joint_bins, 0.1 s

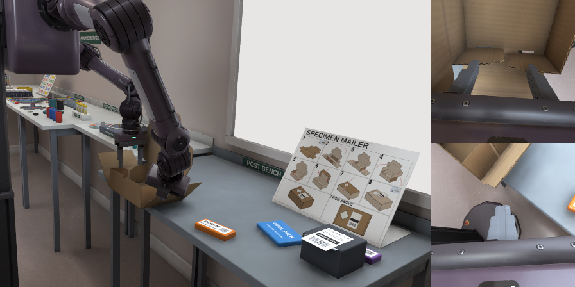R joints -27 83 -33 100 -12 26 53, 289 -314 103, 27 66 -70, 71 -63 -32, 0. L joints 60 29 -99 92 -66 -27 60, 382 91 86, 0 0 -100, -100 -2 0, 69. Torso joints 930. Base. Camera -266 -1240 505, 61 76 -22, 79 -61 6

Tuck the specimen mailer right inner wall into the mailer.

128 128 128 128 128 128 128 0 128 128 128 128 128 128 128 162 128 128 128 128
